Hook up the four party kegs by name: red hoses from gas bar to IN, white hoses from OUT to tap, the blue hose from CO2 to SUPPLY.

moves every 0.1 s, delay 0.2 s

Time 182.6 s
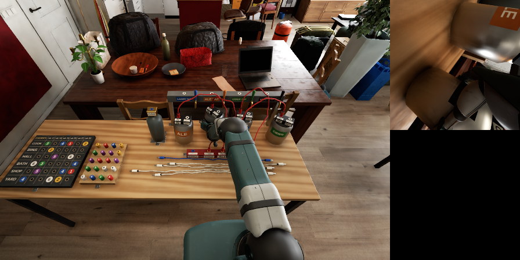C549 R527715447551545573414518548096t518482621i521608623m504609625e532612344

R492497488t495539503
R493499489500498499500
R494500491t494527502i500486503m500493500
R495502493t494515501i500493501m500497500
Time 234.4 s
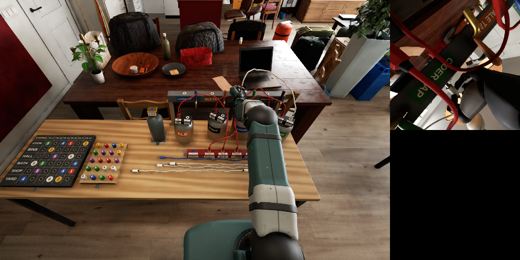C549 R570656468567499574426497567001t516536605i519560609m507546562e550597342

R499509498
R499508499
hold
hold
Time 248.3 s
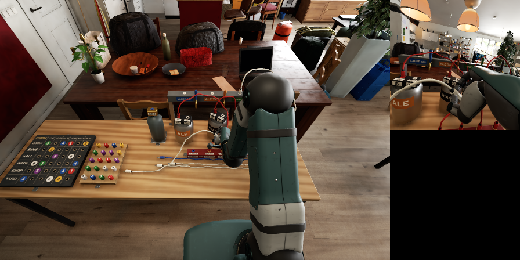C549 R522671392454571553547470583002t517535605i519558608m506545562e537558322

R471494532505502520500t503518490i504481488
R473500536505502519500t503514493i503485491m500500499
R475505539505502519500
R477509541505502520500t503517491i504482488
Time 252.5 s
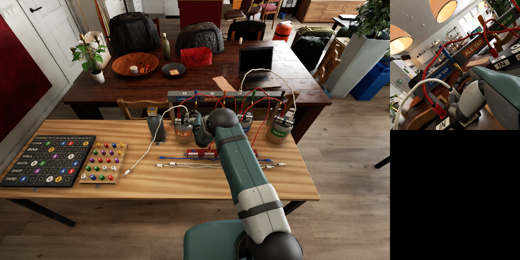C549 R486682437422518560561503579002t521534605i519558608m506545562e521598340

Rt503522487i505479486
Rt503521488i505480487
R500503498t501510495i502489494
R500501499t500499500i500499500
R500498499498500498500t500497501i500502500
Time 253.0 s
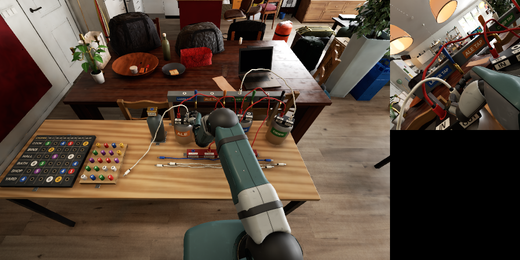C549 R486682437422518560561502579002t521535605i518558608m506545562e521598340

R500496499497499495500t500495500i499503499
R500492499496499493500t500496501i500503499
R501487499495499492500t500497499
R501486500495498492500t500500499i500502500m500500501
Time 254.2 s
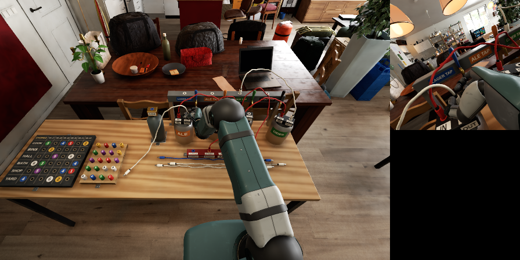C549 R486677436425538554559500581010t518529606i518565608m506544573e522586337

Rt500504500i500495500
R499501501i500495500
Ri500495500
Rt500496500i501495500
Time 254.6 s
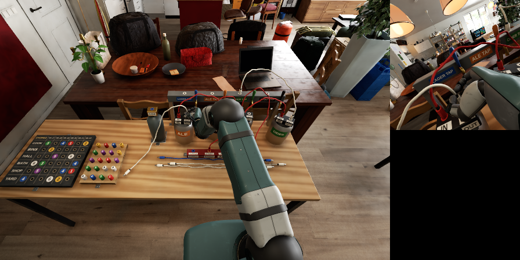C549 R486677437425538554559500581002t517534606i518559608m506544574e522587337

Rt500496500i501495500
Ri501495500
Rt500504499i500497498m500500499
R500501500t502514494i502491493m500500497
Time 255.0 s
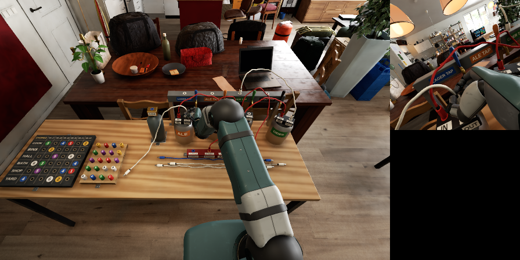C549 R486677437425538554559500581002t517531606i519553608m506544574e522587337

R500502500t503522488i504484486
R500504499t502520489i504484488m500500497
R501507499m500500497
R500511499500500500500t502520488i504482487m500500497
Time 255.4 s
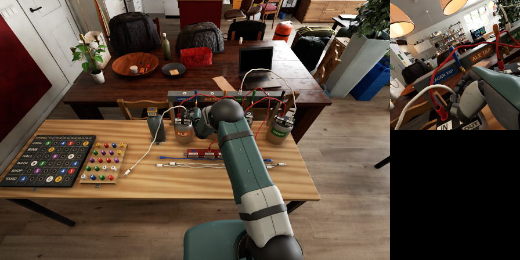C549 R485678437425538554559500581000t518536604i519552606m507544572e522587337

R499517499t503523486i505480485m500500497
R498522499t503524485i505479484m500500497
R499524498m500500497
R500520497m500500497
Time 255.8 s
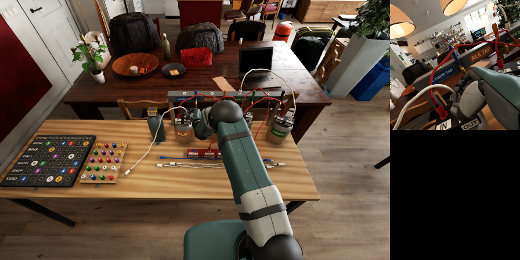C549 R485680438425537555559499581000t519537604i519553606m507544568e521590339

R501515497m500500497
R501509498
R501506498
Rm500501499
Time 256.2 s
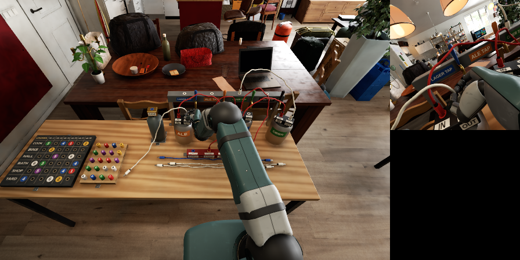C549 R485680438425537555558499581000t519537604i519553606m507544564e521590339

hold
hold
R501502500t503523485
R501497501t502516492i503487491m500499503
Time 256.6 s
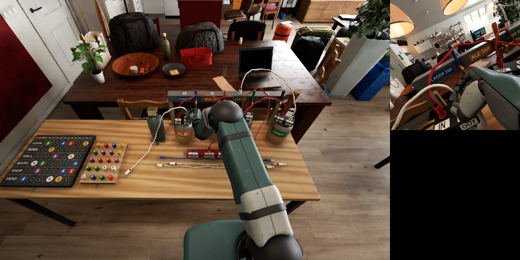C549 R486679437425538554559500581000t519537604i519553606m507545563e521589338

R501496501t500502498i500501498m500500506
Rt499493503i498511501m500499509
Rt499491503i498512501m500500507
Rt500491503i499511501m499500505
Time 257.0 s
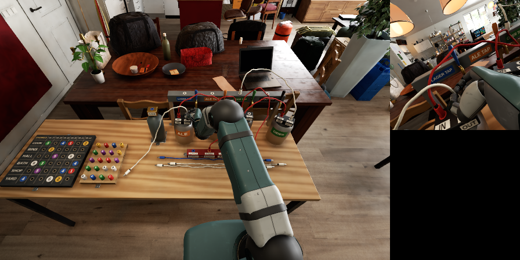C549 R486678437425538554559500581002t518534606i518559607m507544570e522588337

Rt500497500i499504501
Rm500500502
R501500499t500498499i500502500
R506498496500501500500
R513496490
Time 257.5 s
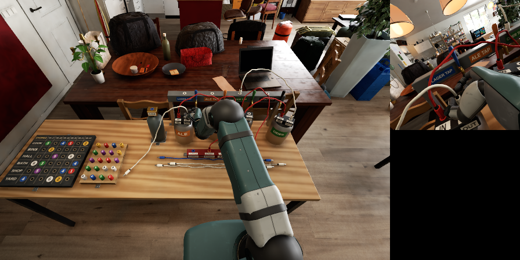C549 R486678437425538554559500581012t518528607i517566608m506544574e522588337

R519494477499501497500
R523492464499500493500
R521492454498499490500
R517493448498497488500
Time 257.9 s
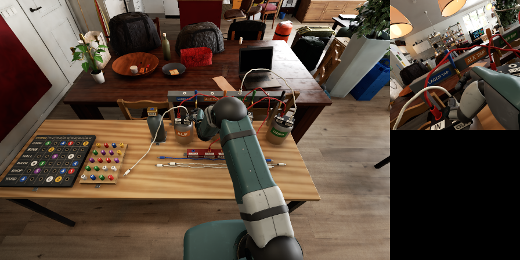C549 R493676428428542555560498580015t518526607i518568608m506544575e525580335

R514494445497496487500
R513494444497495486500
R508496445497493485500
R502499447496492485500
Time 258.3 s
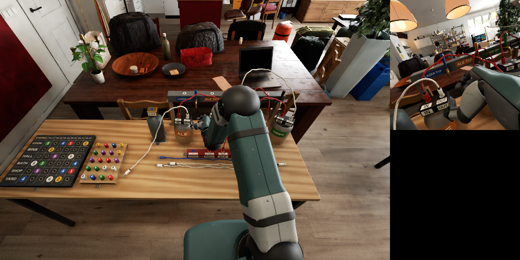C549 R500674409433554551556491583015t518526607i518568608m506544575e528566327

R491503454496489485500
R481507462497487485500
R471512472497485486500
R464514481497485487500
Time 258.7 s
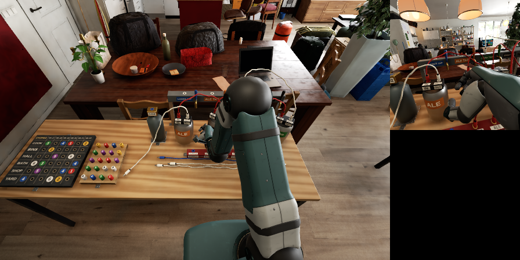C549 R500674388441570540542484589015t518526607i518568608m506544575e526559321

R458516488498484488500
R454518492499484489500
R452519494499483489500
R451519494499483489500
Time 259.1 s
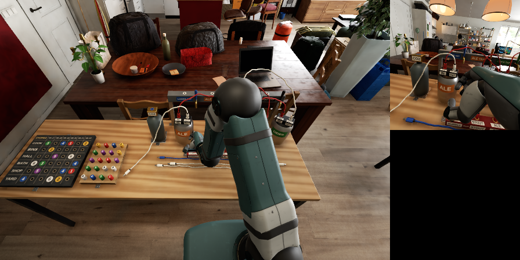C549 R483682380448582524515481597015t518526607i518568608m506544575e517561320

R451518494500483489500
R451518494500483490500
R450519494500484490500
R450520493501483490500
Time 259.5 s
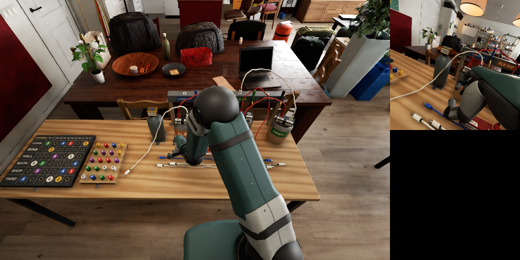C549 R466689378457589514491481598015t518526607i518568608m506544575e507566319

R450519493501483490500
R450519494501483490500
R449519494502484490500
R449520493502483490500
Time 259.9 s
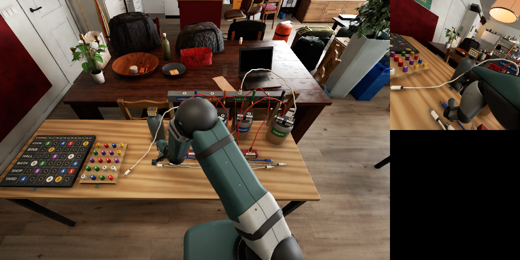C549 R444699375470595505463484591015t518526607i518568608m506544575e496574318

R449520493502483490500
R448520493502483490500
R448521492503484491500
R449522492503484491500
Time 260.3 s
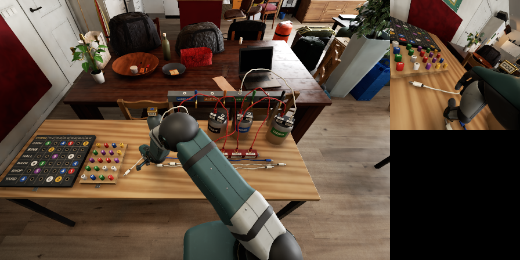C549 R426707372483598502442488581015t518526607i518568608m506544575e486586316

R455525493503486492500
R463529494502489494500
R476532496501493496500
R487532498501496498500
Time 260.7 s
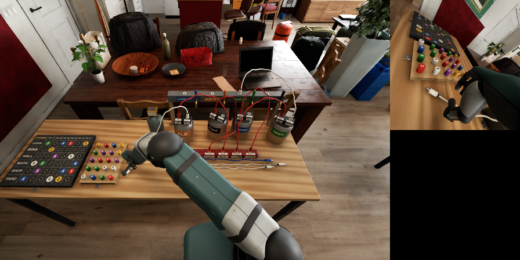C549 R406717370495600503425494566015t518526607i518568608m506544575e478603314

R494526499501498500500
R498520499
R500511500
hold
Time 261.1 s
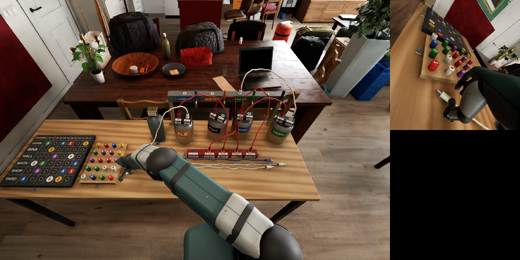C549 R401729369498600504421496561015t518526607i518568608m506544575e476616313

hold
hold
R500500500
R500501501t500501500
R498507503t500505499i500496499m500500499
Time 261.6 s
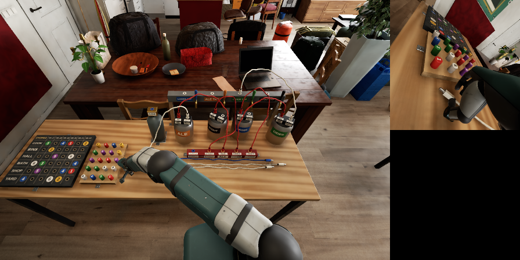C549 R401731369498600504421496561015t518526607i518568608m506544575e476617313

R497514504t500501500i500499500m499500500
R498517503t500506498i501494498m500500498
R499514502t500499500i500500501m500500501
R500508501
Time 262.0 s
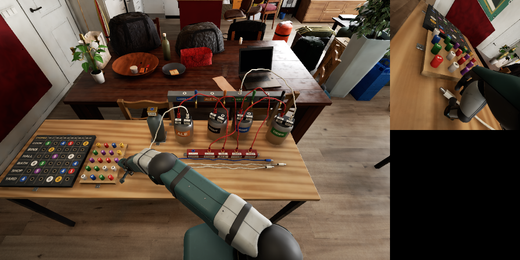C549 R400736370498600504421496561010t518529606i518565607m506544574e476623313

R501503500m500500501
Ri500501500
hold
Rt500505500i500495499
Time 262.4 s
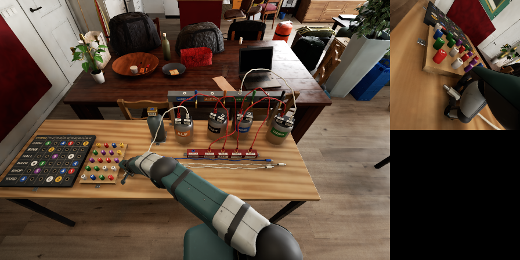C549 R400738370498600504421496561012t518528606i518566608m506544575e477626313

Ri500495500
Ri500495500
Ri501495500
Ri500499500
Rt501506496i502492495m500500498
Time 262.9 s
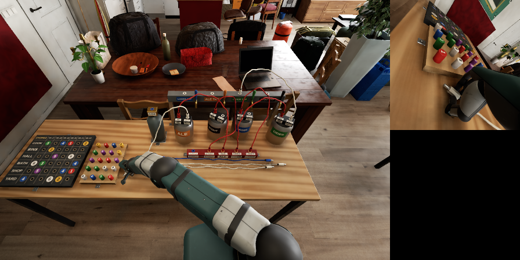C549 R400738370498600504421496561005t518532606i518561608m506544574e477626313

Rt502516491i503484489m500500497
Rt503522486i505478484m500500497
R500499500i504479486m500500497
R500495500t503522487i504477485m500500497
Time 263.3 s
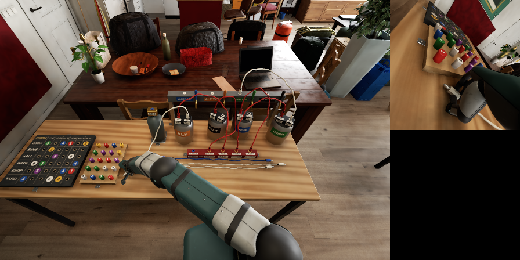C549 R400738370498600504421496561002t518534605i520559607m506544572e477626313

R500490500m500500497
R500487500t503521488m500500497
R500487500t503521487i505477483m500500497
R500491500
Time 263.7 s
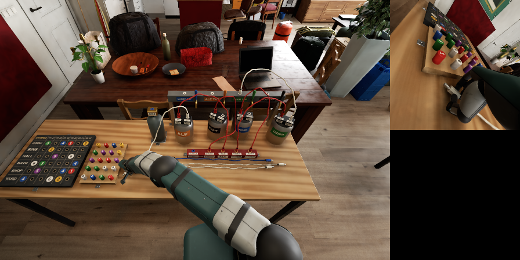C549 R400735370498600504421496561001t518535605i518559608m506544568e476622313

Rm500500497
R500499500
hold
Rm500501498
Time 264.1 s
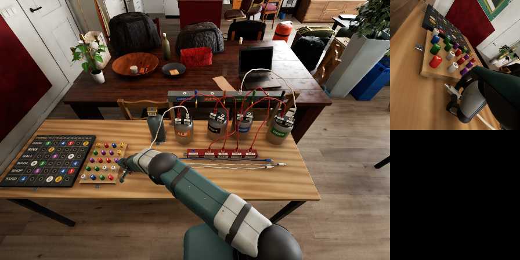C549 R400732370498600504421496561001t518536605i519559608m506544565e476620313

hold
R500498500
R500492500501499500500
R501483500503498500500
R501468499506495501500
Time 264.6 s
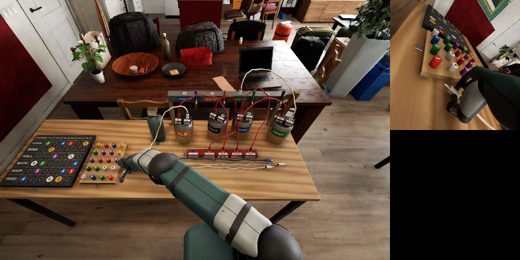C549 R400731370498600504421495561001t518536605i519559608m506545563e476619313

R502455499508493501500
R505447500509492500500
R510445502510493500500
R516446505511494500500
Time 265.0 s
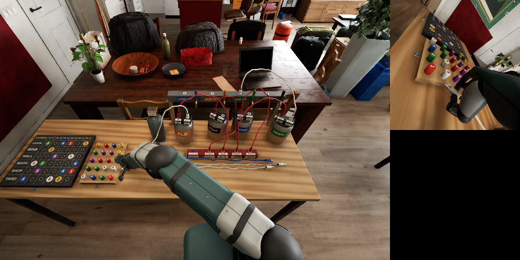C549 R401714370496599515416488553001t518536605i519559608m506545563e477601312

R521448507511494499500
R526451510511496499500
R529453512511497499500
R531454512511497499500
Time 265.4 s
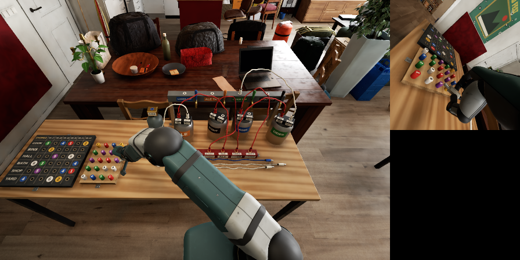C549 R409692374494595530412481543001t518536605i519559608m506545563e484581310

R532454513511498498500
R533455513511498498500
R533455514511499498500
R533456514511499497500
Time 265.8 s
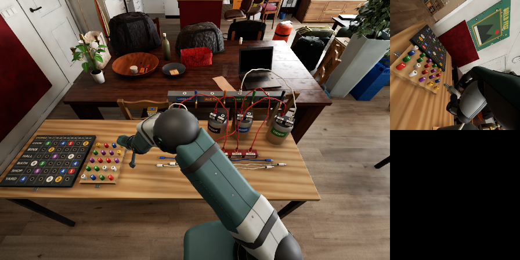C549 R420675378494590543410476537001t518536605i519559608m506545563e494565307

R534457515512499497500
R536460517512500497500
R538463520512501497500
R540467523513502496500
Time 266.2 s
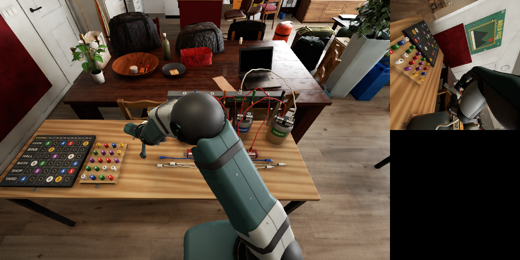C549 R433657384496582558409473531001t518536605i519559608m506545563e504553303

R542472526513502495500t503521488i505476482
R544477529513503495500
R545482531512504494500
R545488533512505494500
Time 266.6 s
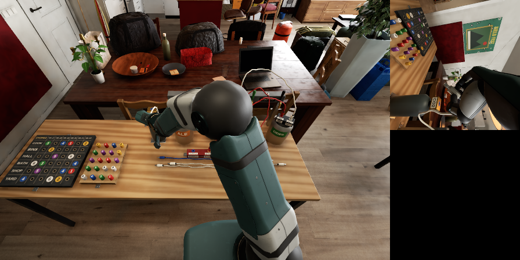C549 R450643394502570572408473529001t518536605i519559608m506545563e513547301

R545492534512505494500
R545495536512506494500
R546496536511506493500
R546497536511506493500
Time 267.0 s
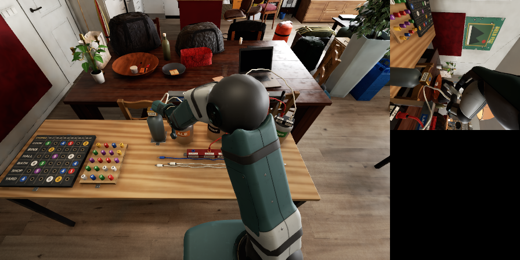C549 R468638408513556582408476531001t518536605i519559608m506545563e519548306

R545497536511506493500
R545498536511506492500
R545498537511507491500
R544500537510507491500
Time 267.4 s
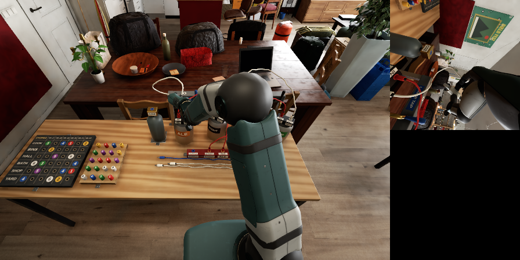C549 R487636423525541588409480535001t518535605i519559608m506545563e523552313

R543502538510507491500
R541505540510506491500
R539508542510506490500
R536512544509506490500
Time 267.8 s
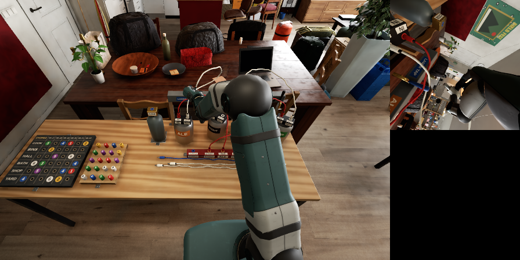C549 R505635439538524590410486541001t518535605i519559608m506545563e527561323

R533515544509505490500
R529518544509505490500
R525520541508504491500
R518524530506503493500
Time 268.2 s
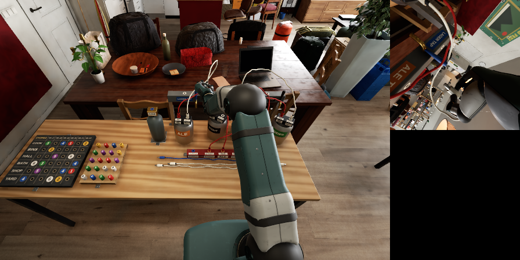C549 R520640457547506588412493547001t518535605i519559608m506545563e531577335

R510526518504502496500
R504522508
R501517503
R499510500
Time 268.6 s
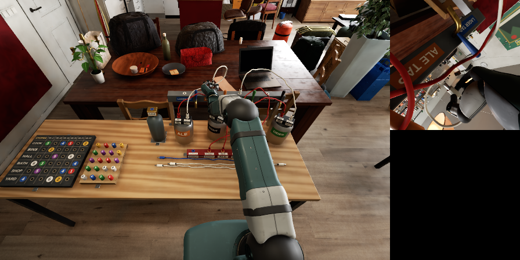C549 R527650469551495586414497551001t518535605i519559608m506545563e533593341

hold
hold
hold
R500500500t504521489i506476481
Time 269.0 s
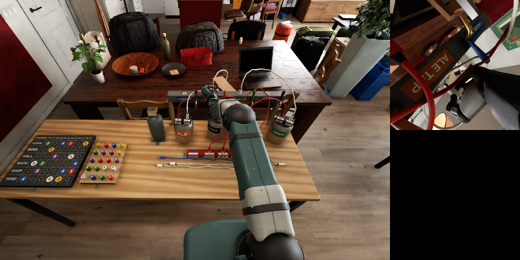C549 R527653469551495586414497551001t518535605i519559608m506545563e533595342

hold
hold
hold
R500503500
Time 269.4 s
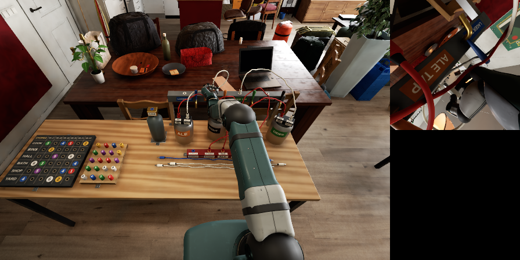C549 R527653469551495586414497551001t519535605i518558608m506545563e533595342

R501507500
R501509500
R500508500500500499500
R500507499501500499500
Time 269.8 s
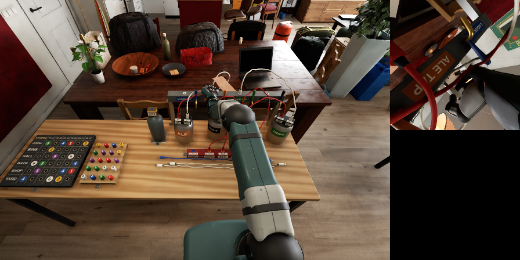C549 R527655469551495586414497551002t519535606i518558608m506545563e533597342

R500505499502500499500
R500509499
R500512499
R500511499
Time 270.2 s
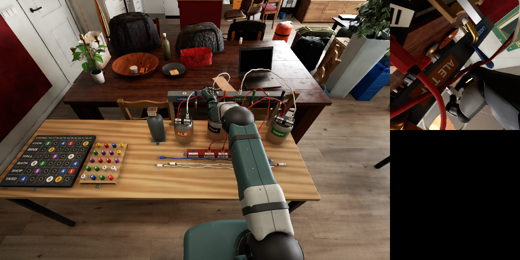C549 R527657469551493586414497551002t519534606i518558608m506545563e533600343

R500507500
hold
hold
R500503500t502514493i504485490
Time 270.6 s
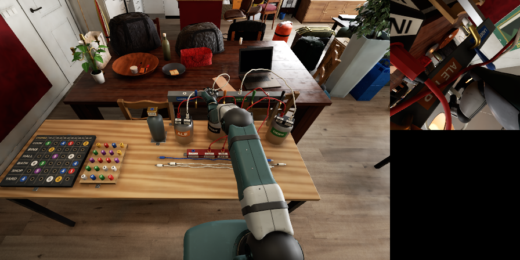C549 R527659469551492586414496551002t518534606i518558608m506545563e533601343

R500500500498500500500t500502499i500497499
R500497500493500503500t500498500i500501500
R500493500488500506500t500496501i500503500
R500488501486500508500t500496500i500503499
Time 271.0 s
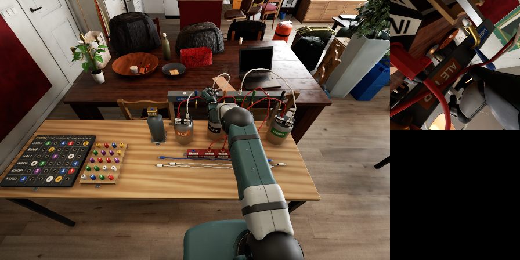C549 R527659468551497586414497551004t518533606i518560608m506545563e533598342

R500485502485501508500
R500488502484501508500
R500491501485502508500t499500500i499502500m500499505
R500495500490501505500m500499506
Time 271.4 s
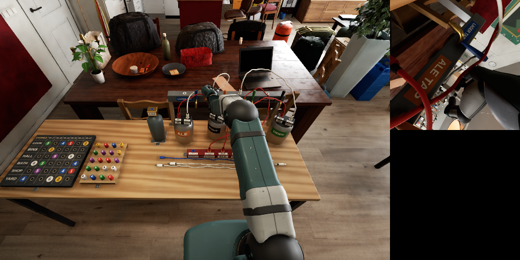C549 R527655469551521584415499552009t518529606i518562608m506545563e533588340

Ri500502500m500500507
Ri500501500m500500506
R500500501500500500500m500500505
hold
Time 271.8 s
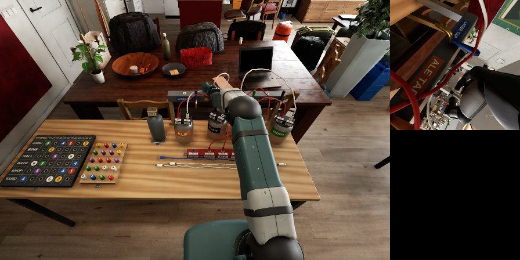C549 R527654469551530581415500553010t517529606i518564608m506544570e534586339

Rt500505500i500495500m500500502
R500501500
hold
R500501500i501495500
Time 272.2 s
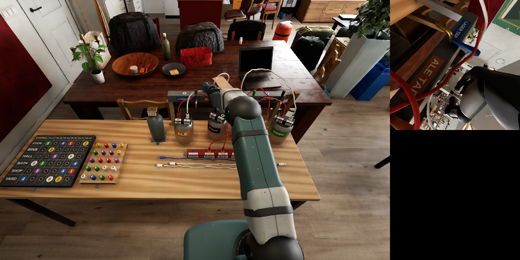C549 R527654469551530581415500553004t517533606i518561608m506544574e534586339

Rt500501500i501495500
Rt500502500i500495500
Rt500503500i500495500
Rt500503500i500495500
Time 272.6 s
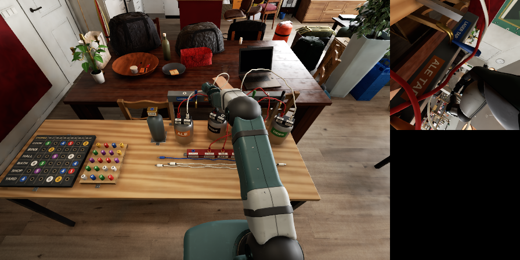C549 R527654469551530581415500553000t517535606i519556608m506544574e534586339

R501501500t500504500i500500499
Rt501503498i501496498
Rt502512493i503487492m500500498
R500503500t504519487i505480486m500500497
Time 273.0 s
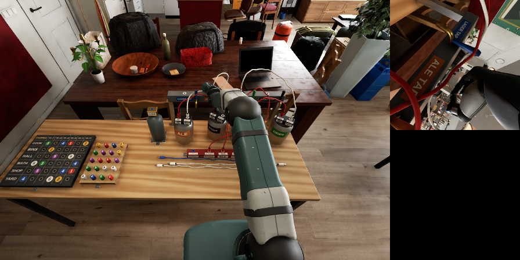C549 R527654469551530581415499553000t517536607i519555608m507544574e534586339

R500506500t504524482i506477481m500500497
R500511499t504524482i506477481m500500497
R500516499m500500497
R501522500499500500500m500500497
